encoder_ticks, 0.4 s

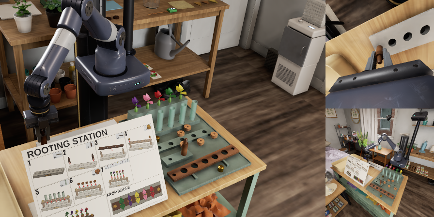R joints 51 55 63 0 62 -46, 411 -439 75, -1 0 -100, 8 100 0, 20. Torso joints 477. Base. Camera 1536 -715 1019, -67 47 -58, 53 85 8
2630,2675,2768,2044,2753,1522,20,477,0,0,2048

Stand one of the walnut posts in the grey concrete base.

2631,2682,2772,2044,2743,1522,0,477,0,0,2048
